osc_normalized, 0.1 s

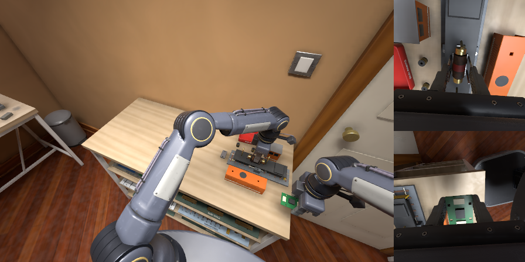R 325 -259 117, 0 0 -100, -98 19 0, 45. L 524 -142 84, 0 0 -100, -98 19 0, 37. Base. Camera 51 18 682, 67 17 -72, 25 -97 0

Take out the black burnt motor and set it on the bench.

[0.000, 0.000, 0.000, 0.000, 0.000, 0.000, 0.33, 0.001, -0.001, -0.025, 0.000, 0.000, 0.000, 0.33, 0.000, 0.000, 0.000]
